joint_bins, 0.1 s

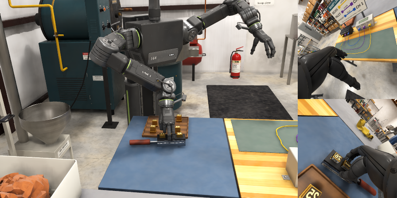R joints 96 46 -128 110 41 -69 119, 519 -251 39, 1 1 -100, 82 -57 1, 37, tips 13 14 105, 20 63 106, 5 64 105, -9 37 47, -19 35 43. L joints -26 117 32 117 85 -55 49, 503 306 289, 0 0 -100, -100 0 0, 81, tips 13 10 103, 18 -89 104, 3 -89 105, -11 -90 102, -24 -88 86. Torso joints 713. Base. Camera 1324 -850 598, -79 49 -37, 54 84 -4

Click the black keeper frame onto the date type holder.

127 127 127 127 128 129 128 69 127 124 129 128 131 128 128 130 128 128 128 128 128 128 128 128 128 128 128 128 128 128 255 128 128 128 128 128 128 128 128 128 128 128 128 128 128 128 128 128 128 128
